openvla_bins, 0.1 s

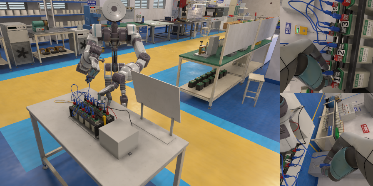R -378 -97 1410, -52 85 -2, 54 31 -78, 0, tips 22 46 152, 24 73 154, 9 56 78. L -266 101 1465, 9 95 -30, 96 0 28, 8, tips 21 -38 153, 24 -79 155, 9 -55 89. Base. Camera 920, 3 -90 -44

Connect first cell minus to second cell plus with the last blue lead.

128 128 128 128 128 128 0 128 128 128 128 128 128 128 128 128 127 121 133 128 128 128 17 128 128 128 128 128 128 128 128 128 128 128 128
